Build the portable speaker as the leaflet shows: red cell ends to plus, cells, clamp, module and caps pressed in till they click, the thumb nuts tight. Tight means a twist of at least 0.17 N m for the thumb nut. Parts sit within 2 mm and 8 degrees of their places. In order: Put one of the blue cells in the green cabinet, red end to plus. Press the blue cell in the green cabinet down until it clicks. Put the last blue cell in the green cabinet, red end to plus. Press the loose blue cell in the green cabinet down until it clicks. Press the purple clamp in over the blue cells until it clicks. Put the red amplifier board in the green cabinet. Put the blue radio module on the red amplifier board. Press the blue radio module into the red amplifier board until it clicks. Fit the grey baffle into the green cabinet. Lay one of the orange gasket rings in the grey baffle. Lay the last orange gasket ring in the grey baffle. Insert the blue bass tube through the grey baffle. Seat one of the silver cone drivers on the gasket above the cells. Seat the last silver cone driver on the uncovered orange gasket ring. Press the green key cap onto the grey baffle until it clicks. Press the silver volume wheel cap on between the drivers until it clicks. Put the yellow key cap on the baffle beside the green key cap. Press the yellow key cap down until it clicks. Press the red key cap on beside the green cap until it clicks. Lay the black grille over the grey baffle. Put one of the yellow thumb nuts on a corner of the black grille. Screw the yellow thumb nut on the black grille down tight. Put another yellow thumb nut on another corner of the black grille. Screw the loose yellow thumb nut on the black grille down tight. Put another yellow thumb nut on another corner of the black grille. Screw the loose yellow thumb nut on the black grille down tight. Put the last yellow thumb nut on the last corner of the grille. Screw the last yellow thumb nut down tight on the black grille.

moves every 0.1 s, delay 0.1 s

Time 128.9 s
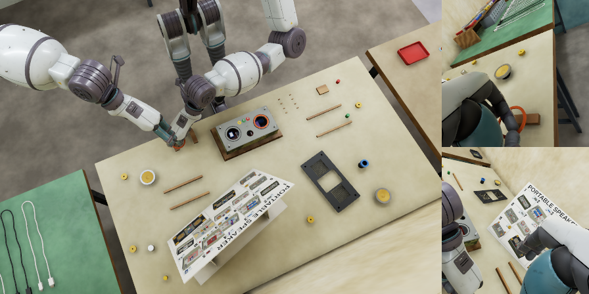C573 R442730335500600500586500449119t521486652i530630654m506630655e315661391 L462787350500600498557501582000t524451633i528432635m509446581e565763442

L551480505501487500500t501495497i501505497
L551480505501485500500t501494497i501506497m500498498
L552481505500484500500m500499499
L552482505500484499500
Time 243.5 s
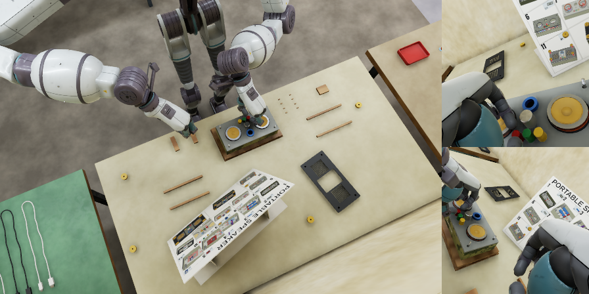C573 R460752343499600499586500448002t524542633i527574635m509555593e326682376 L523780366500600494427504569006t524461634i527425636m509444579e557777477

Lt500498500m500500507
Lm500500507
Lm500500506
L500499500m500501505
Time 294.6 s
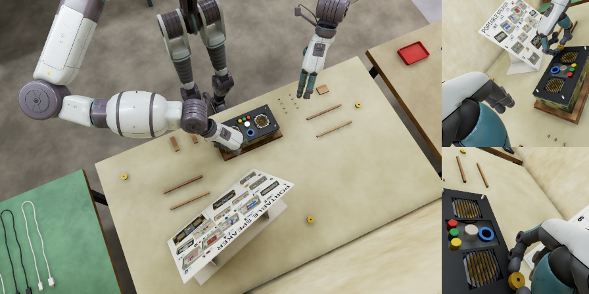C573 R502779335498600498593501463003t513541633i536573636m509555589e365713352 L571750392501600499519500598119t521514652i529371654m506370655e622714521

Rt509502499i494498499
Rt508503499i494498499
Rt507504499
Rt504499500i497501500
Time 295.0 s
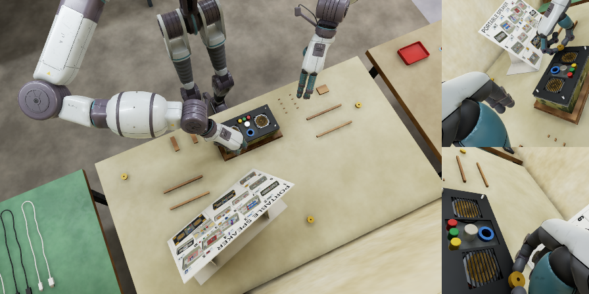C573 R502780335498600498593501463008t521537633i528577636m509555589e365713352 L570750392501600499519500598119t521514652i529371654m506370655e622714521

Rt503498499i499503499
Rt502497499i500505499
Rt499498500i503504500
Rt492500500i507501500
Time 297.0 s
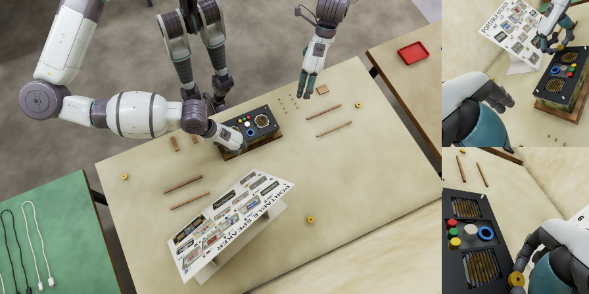C573 R502780335498600498593501463008t521537633i528577636m509555589e365713352 L571750392501600499519500598119t521514652i529371654m506370655e622714521

Rt502498500i500505500
Rt500497500i501504500
Rt495499500i505502500
Rt489501500i510498500
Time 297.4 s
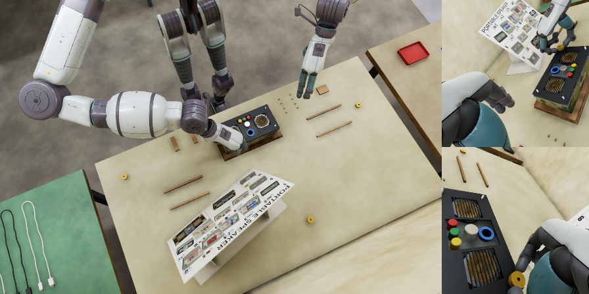C573 R502780335498600498593501463013t524535633i527581636m509555589e365713352 L570750392501600499519501598119t521514652i529371654m506370655e622714521

Rt487504500i513495500
Rt490505500i510494500
Rt496505499i504494499
Rt501506499i498494499
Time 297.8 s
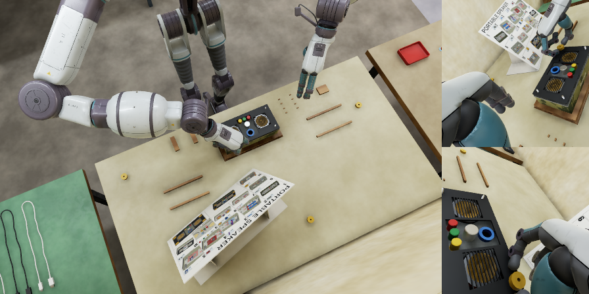C573 R502780335498600498593501463008t510538633i540577636m509555589e365713352 L571750392501600499519501598119t521514652i529371654m506370655e622714521

Rt504507499i495493499
Rt505505500i496495499
Ri497497499
Rt505502499i497498498
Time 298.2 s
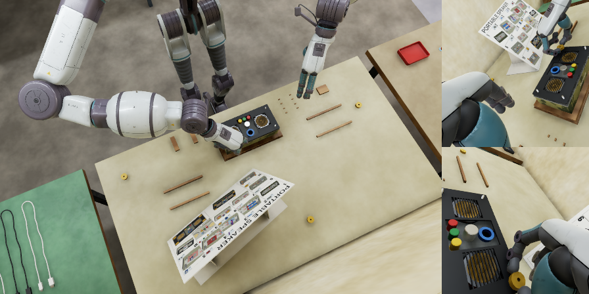C573 R502779335498600498593501463001t511542633i538572636m509555589e365713352 L571750392501600499519501598119t521514652i529371654m506370655e622714521

Rt507501498i496499498
Rt508501498i495499498
Rt508501498i494499498
Rt508502499i494498499
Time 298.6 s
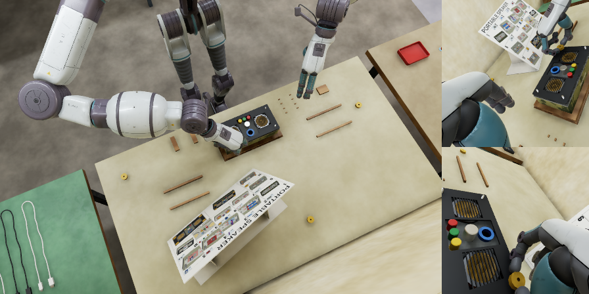C573 R502780335498600498593501463005t516539633i534575636m509555589e365713352 L571750392501600499519500598119t521514652i529371654m506370655e622714521

Rt508503499i495497499
Rt507504499i496497499
Rt504499499i497501499
Rt503498499i499504499
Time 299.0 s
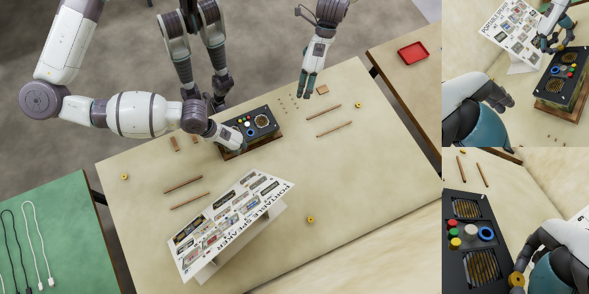C573 R502780335498600498593501463009t522537634i527577636m509555589e365713352 L570750392501600499519501598119t521514652i529371654m506370655e622714521

Rt501498499i500505499
Rt498499500i504503500
Rt492500500i509500500
Rt487502500i512496500
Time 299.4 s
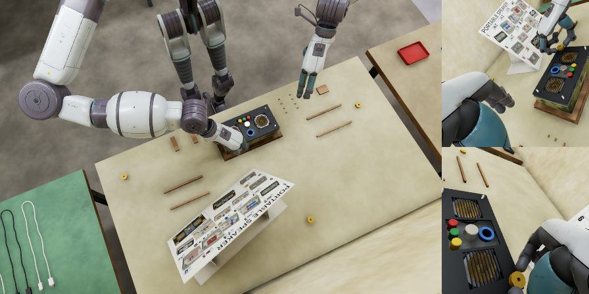C573 R502780335498600498593501463013t523535633i527582635m509555589e365713352 L571750392501600499519501598119t521514652i529371654m506370655e622714521

Rt487504500i511494500
Rt493505500i506494500
Rt499506500i500494500
Rt504507500i496493499
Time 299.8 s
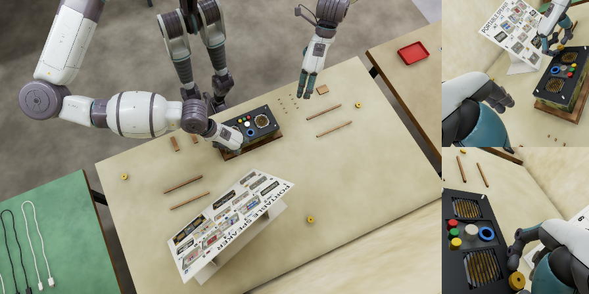C573 R502780335498600498593501463007t509538633i541576635m509555589e365713352 L571750392501600499519501598119t521514652i529371654m506370655e622714521

Rt505507499i496494498
Rt505504499
Rt505503499i497498499
Rt506501499i495498499
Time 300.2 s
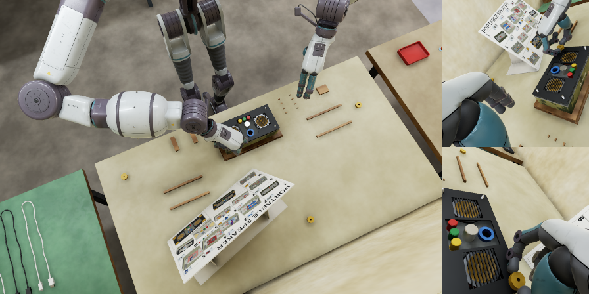C573 R502780335498600498593501463000t511543633i539572635m509555589e365713352 L571750392501600499519501598119t521514652i529371654m506370655e622714521

Rt507501499i494499499
Rt508501498i494499498
Rt508502498i494498498
Rt508503498i495498498
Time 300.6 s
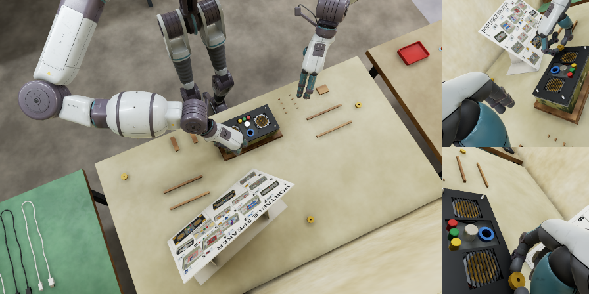C573 R502780335498600498593501463006t516539633i533575636m509555589e365713352 L571750392501600499519501598119t521514652i529371654m506370655e622714521

Rt507504498i496497498
Rt506504498
Rt503499500i499502500
Rt502497500i500505500
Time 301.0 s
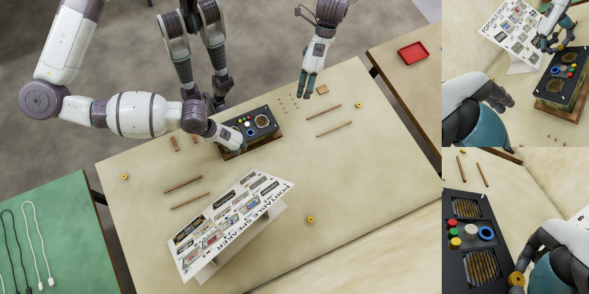C573 R502780335498600498593501463008t523537633i527577636m509555589e365713352 L570750392501600499519500598119t521514652i529371654m506370655e622714521

Rt499497500i501505500
Rt494499500i506502500
Rt488501500i511498500
Rt487504500i513494500
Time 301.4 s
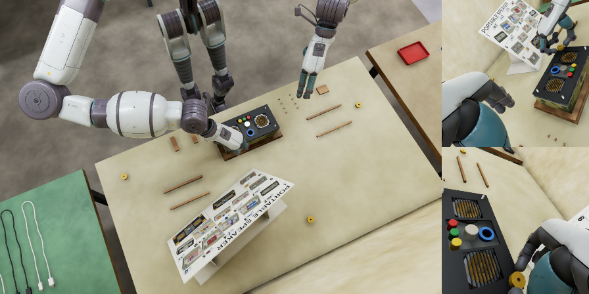C573 R502780335498600498593501463013t520534633i531582636m509555589e365713352 L571750392501600499519501598119t521514652i529371654m506370655e622714521

Rt490505500i508493500
Rt497506500i502494499
Rt502507499i497494498
Rt505507499i496494498
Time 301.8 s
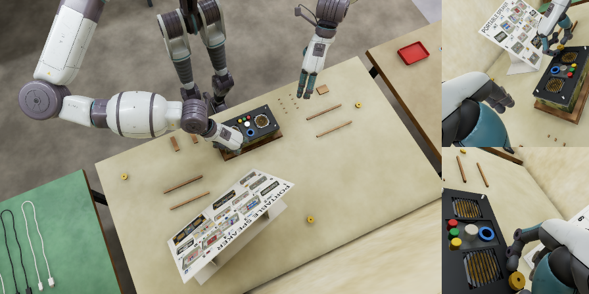C573 R502780335498600498593501463004t509540633i540574635m509555589e365713352 L571750392501600499519501598119t521514652i529371654m506370655e622714521

Rt505504499
Rt505503499i497497499
Rt505502499i496498499
Rt506501499i495498499
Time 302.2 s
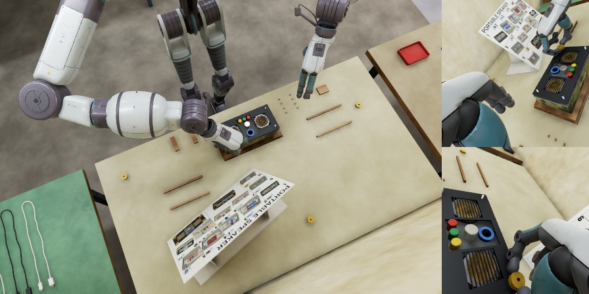C573 R502780335498600498593501463001t512542633i538573635m509555589e365713352 L570750392501600499519501598119t521514652i529371654m506370655e622714521

Rt508501499i495499499
Rt509502498i494499498
Rt509503498i494498498
Rt508503498i495497498
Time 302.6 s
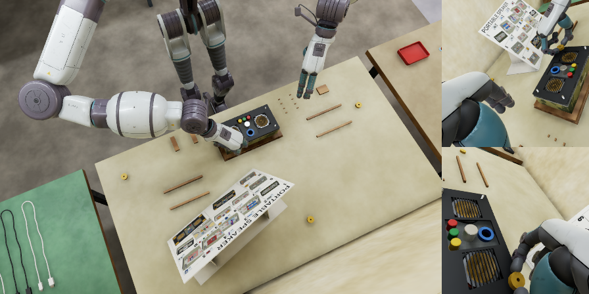C573 R502779335498600498593501463006t516538633i532576636m509555589e365713352 L571750392501600499519500598119t521514652i529371654m506370655e622714521

Rt507504498
Rt503499500i498501500
Rt502498500i499504500
Rt501497500i500505500
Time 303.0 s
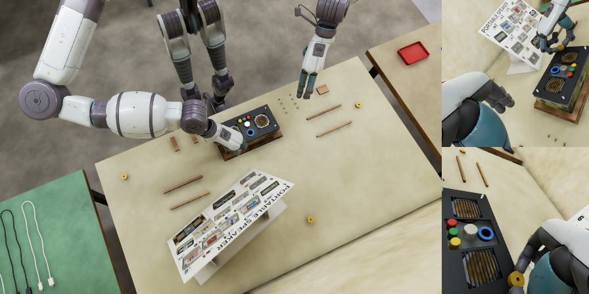C573 R502780335498600498593501463009t523537633i527577636m509555589e365713352 L571750392501600499519500598119t521514652i529371654m506370655e622714521

Rt497498500i504503500
Rt491500500i510499500
Rt487503500i513495500
Rt488505500i511494500
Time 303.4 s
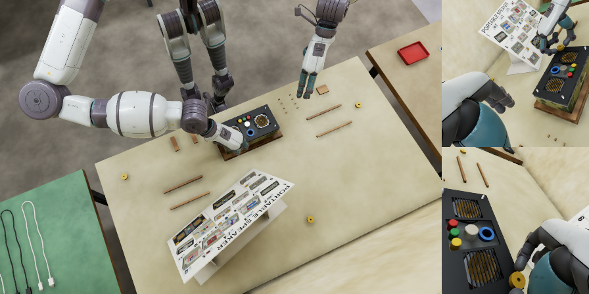C573 R502780335498600498593501463013t520534633i531581636m509555589e365713352 L571750392501600499519501598119t521514652i529371654m506370655e622714521

Rt494506499i505494499
Rt500507499i499494499
Rt504507499i495493499
Rt505505500
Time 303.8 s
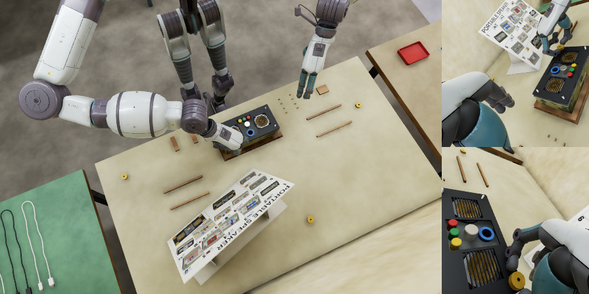C573 R502780335498600498593501463001t510542633i540573635m509555589e365713352 L571750392501600499519501598119t521514652i529371654m506370655e622714521

Ri497497499
Rt505502499i497498498
Rt506501498i496499498
Rt508501498i495499498
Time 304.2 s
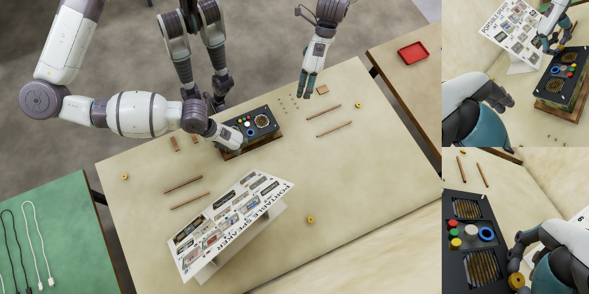C573 R502779335498600498593501463001t511542633i538572636m509555589e365713352 L571750392501600499519501598119t521514652i529371654m506370655e622714521

Rt508501499i494499499
Rt509502499i494498499
Rt509503498i495498498
Ri496497498
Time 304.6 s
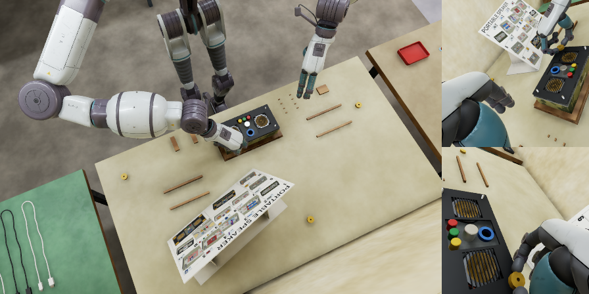C573 R502780335498600498593501463007t518538633i531576636m509555589e365713352 L571750392501600499519500598119t521514652i529371654m506370655e622714521

Rt504499500i497501500
Rt502498500i499503500
Rt502497500i500505500
Rt499498500i503503500
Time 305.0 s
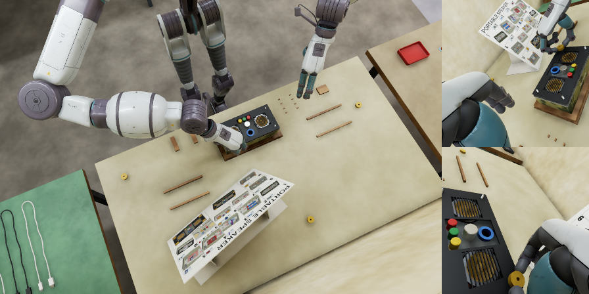C573 R502780335498600498593501463010t523536633i526579636m509555589e365713352 L570750392501600499519500598119t521514652i529371654m506370655e622714521

Rt493500500i507501500
Rt487502500i511497500
Rt486505500i512494500
Rt492505500i508494500
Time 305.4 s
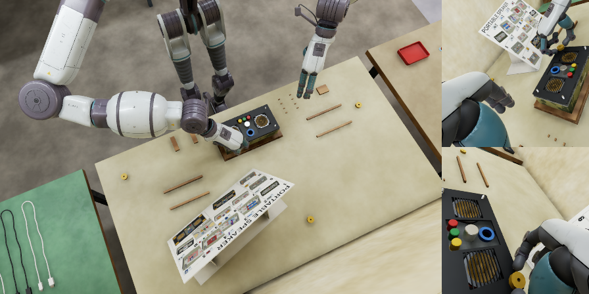C573 R502780335498600498593501463012t517535633i534581636m509555589e365713352 L571750392501600499519501598119t521514652i529371654m506370655e622714521

Rt499506499i502494499
Rt504507499i497493498
Rt504507499i495493498
Rt504504500i496496499
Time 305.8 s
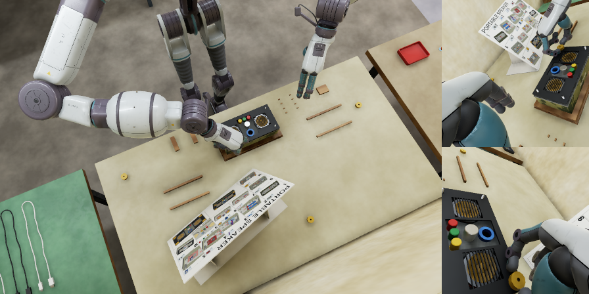C573 R502780335498600498593501463001t510542633i540573635m509555589e365713352 L571750392501600499519501598119t521514652i529371654m506370655e622714521

Rt505502499
Rt506502499i496498499
Rt507501498i495499498
Rt508501498i494499498
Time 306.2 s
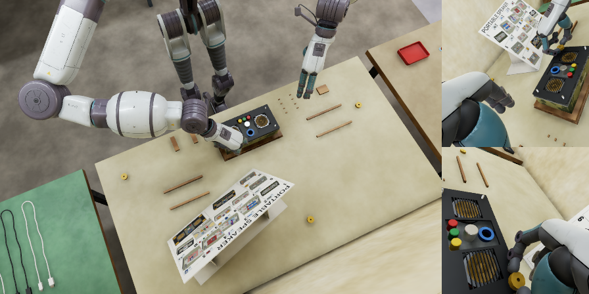C573 R502779335498600498593501463002t512541633i537573636m509555589e365713352 L571750392501600499519501598119t521514652i529371654m506370655e622714521

Rt508502498i494498498
Rt508503498i494498498
Rt508503498
Rt506504499
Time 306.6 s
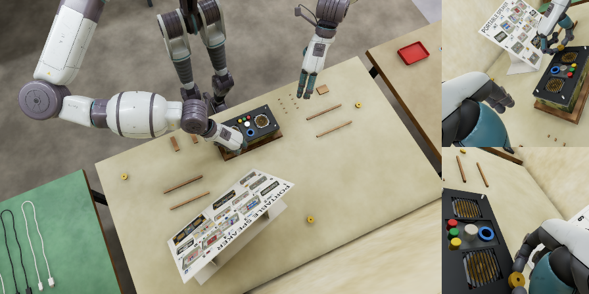C573 R502780335498600498593501463007t519538633i529576636m509555589e365713352 L571750392501600499519500598119t521514652i529371654m506370655e622714521

Rt503498500i499502500
Rt501497500i499505500
Ri500505500
Rt496499500i505502500
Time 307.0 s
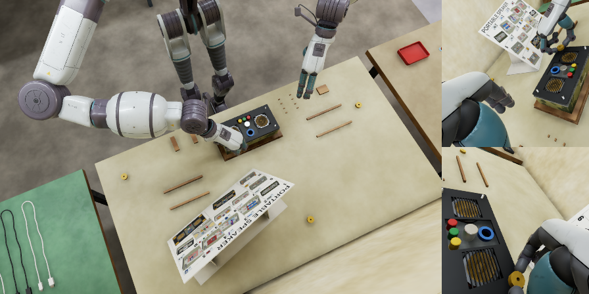C573 R502780335498600498593501463011t523536633i527579636m509555589e365713352 L570750392501600499519500598119t521514652i529371654m506370655e622714521

Rt489501500i510498500
Rt486504500i513495500
Rt489505500i510494500
Rt496505500i504494500
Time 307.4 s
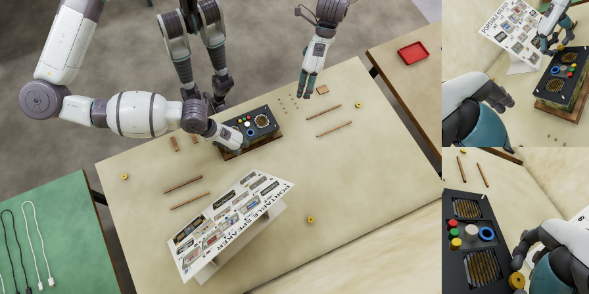C573 R502780335498600498593501463009t511537633i539578636m509555589e365713352 L571750392501600499519501598119t521514652i529371654m506370655e622714521

Rt502506500i498493499
Rt504507499i495493498
Rt505505499
Ri497497499
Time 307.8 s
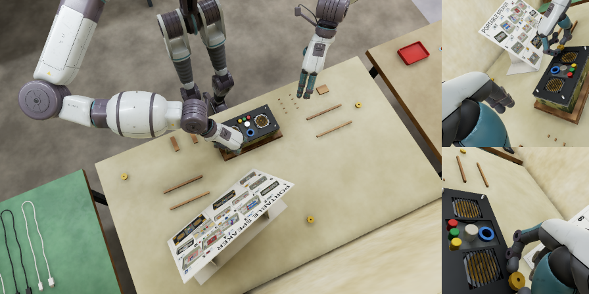C573 R502780335498600498593501463001t510542633i539572635m509555589e365713352 L571750392501600499519501598119t521514652i529371654m506370655e622714521

Rt505502499i496498499
Rt506501499
Rt508501499i495499498
Rt509501498i494499498
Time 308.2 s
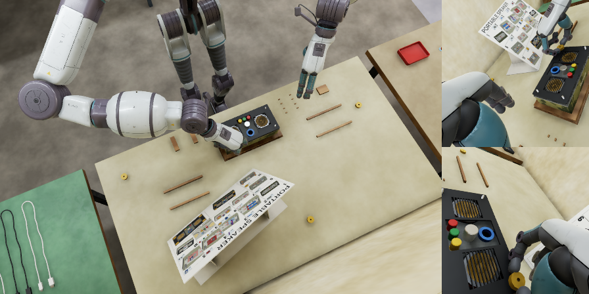C573 R502779335498600498593501463003t513540633i536574636m509555589e365713352 L571750392501600499519501598119t521514652i529371654m506370655e622714521

Rt509502498i494498498
Rt508503498i494497498
Rt507504498
Rt504499500i498501500
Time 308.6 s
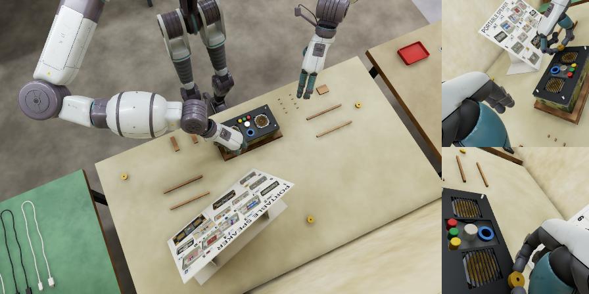C573 R502780335498600498593501463008t520538633i529577636m509555589e365713352 L570750392501600499519500598119t521514652i529371654m506370655e622714521

Rt502498500i499504500
Rt501497500i500505500
Rt498498499i503503499
Rt492500500i509500500
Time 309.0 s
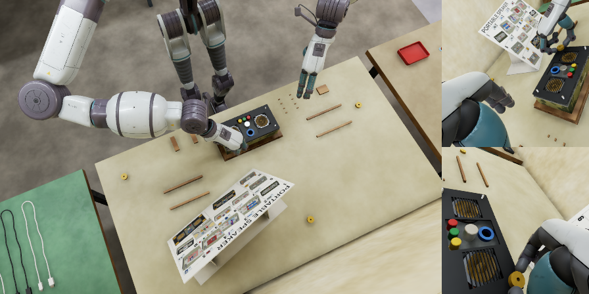C573 R502780335498600498593501463013t524534633i526581636m509555589e365713352 L570750392501600499519501598119t521514652i529371654m506370655e622714521

Rt487503500i513496500
Rt487505500i512494500
Rt493505500i506494500
Rt499506499i500494499
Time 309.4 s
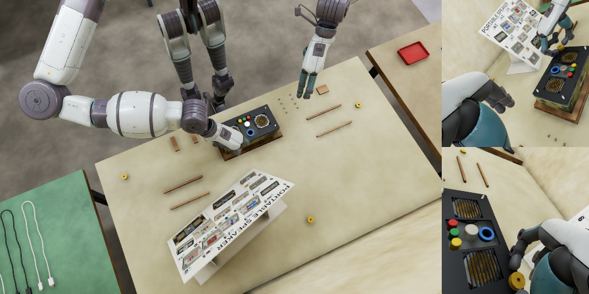C573 R502780335498600498593501463009t511537633i540578636m509555589e365713352 L571750392501600499519501598119t521514652i529371654m506370655e622714521

Rt504507499i496493498
Rt505507499i496494498
Rt505503500i497497499
Ri497498499
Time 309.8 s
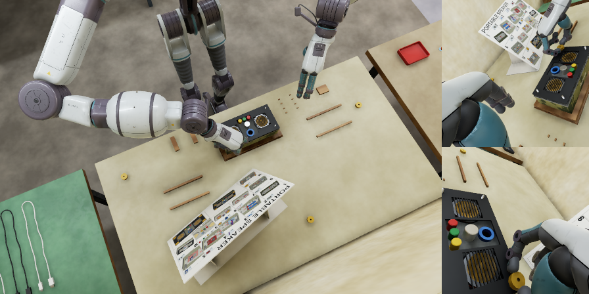C573 R502780335498600498593501463000t511543633i539572635m509555589e365713352 L571750392501600499519501598119t521514652i529371654m506370655e622714521

Rt506501499i496498499
R500501500t507501499i495499499
Rt508501499i494499499
Rt509502498i494499498
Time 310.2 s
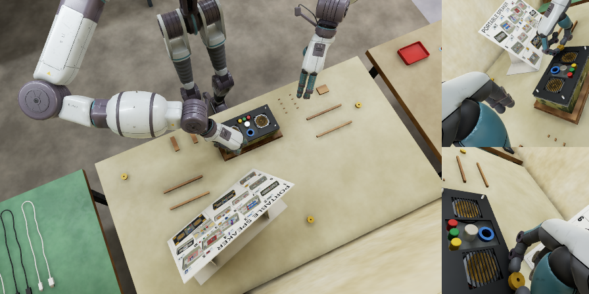C573 R502779335498600498593501463003t514541633i536574636m509555589e365713352 L571750392501600499519501598119t521514652i529371654m506370655e622714521

Rt508502498i494498498
Rt507503498i495497498
Rt506504499
Rt503498500i499502500
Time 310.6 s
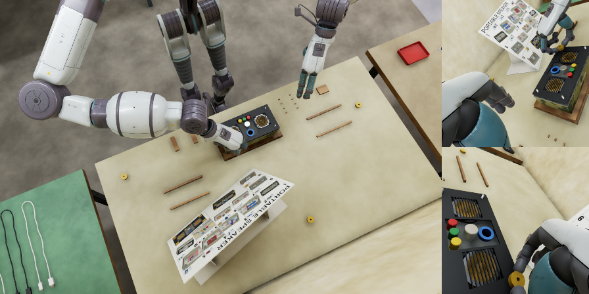C573 R502780335498600498593501463008t521538633i528577635m509555589e365713352 L570750392501600499519500598119t521514652i529371654m506370655e622714521

Rt502497500i500505500
Rt500498500i502505500
Rt494499500i506502500
Rt488501500i511498500
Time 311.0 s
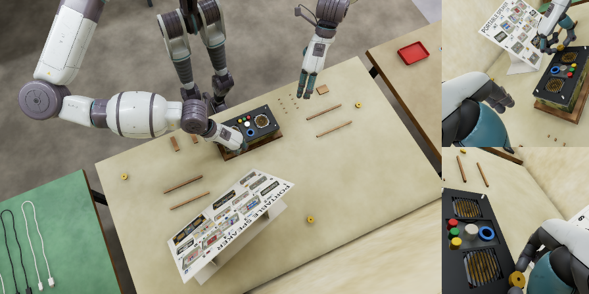C573 R502780335498600498593501463013t524535633i527581635m509555589e365713352 L571750392501600499519500598119t521514652i529371654m506370655e622714521

Rt486504500i512494500
Rt490505500i508494500
Rt497506500i503494500
Rt503507499i498493499
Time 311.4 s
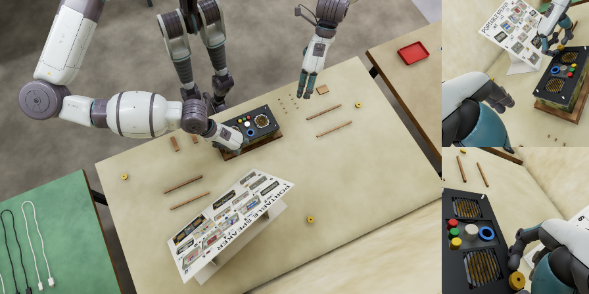C573 R502780335498600498593501463006t508539633i541576636m509555589e365713352 L571750392501600499519501598119t521514652i529371654m506370655e622714521

Rt505507499i496493499
Rt505504499
Ri497497498
Rt506502499i496498498
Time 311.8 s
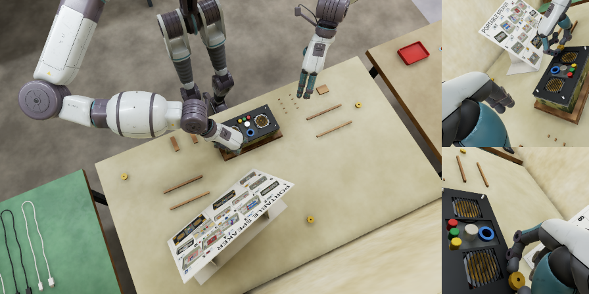C573 R502780335498600498593501463001t511542633i539572636m509555589e365713352 L571750392501600499519501598119t521514652i529371654m506370655e622714521

Rt507501499i495499498
Rt508501498i494499498
Rt508502498i494498498
Rt508502498i494498498
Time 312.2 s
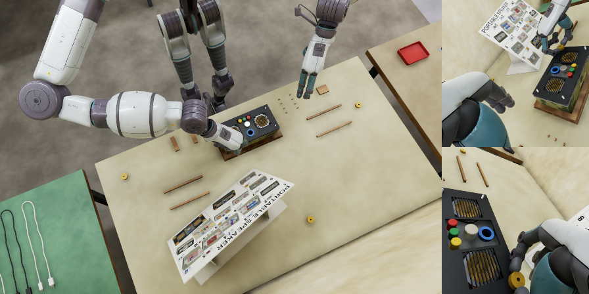C573 R502780335498600498593501463005t516539633i533575636m509555589e365713352 L571750392501600499519500598119t521514652i529371654m506370655e622714521

Rt508503498i495497498
hold
Rt503499500i498501500
Rt501498500i499504500
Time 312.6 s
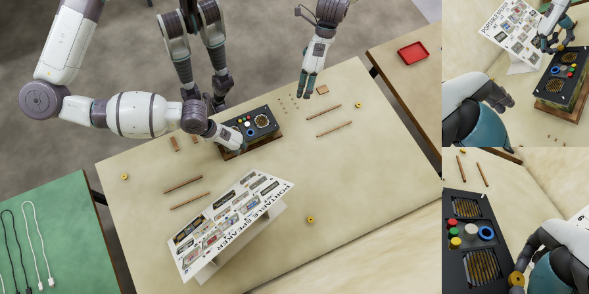C573 R502780335498600498593501463008t523537633i527577636m509555589e365713352 L570750392501600499519500598119t521514652i529371654m506370655e622714521

Rt501497500i500505500
Rt497498500i504503500
Rt491500500i510499500
Rt486503500i512495500
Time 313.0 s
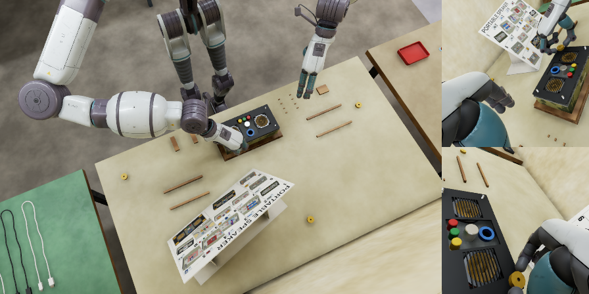C573 R502780335498600498593501463013t523534633i528582636m509555589e365713352 L571750392501600499519501598119t521514652i529371654m506370655e622714521

Rt488505500i511494500
Rt494506500i505494500
Rt500506500i499494499
Rt504507499i495493498
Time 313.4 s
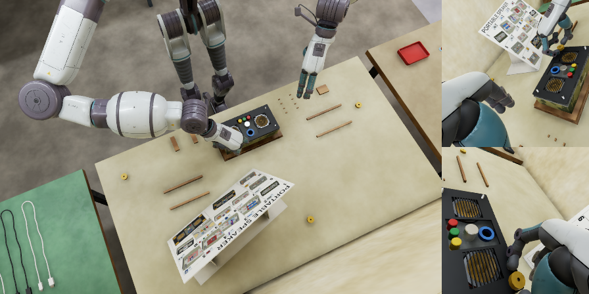C573 R502780335498600498593501463004t509540633i541575636m509555589e365713352 L571750392501600499519501598119t521514652i529371654m506370655e622714521

Rt506505499
Rt505503499
Rt505502499i497497499
Rt506502499i496498499
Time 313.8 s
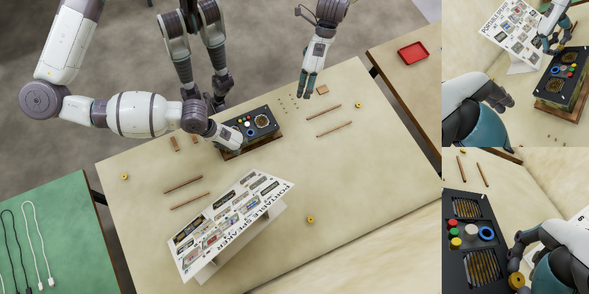C573 R502780335498600498593501463001t511542633i538572636m509555589e365713352 L571750392501600499519501598119t521514652i529371654m506370655e622714521

Rt507501499i494499498
Rt508501499i494499498
Rt509502498i494498498
Rt509503498i495497498
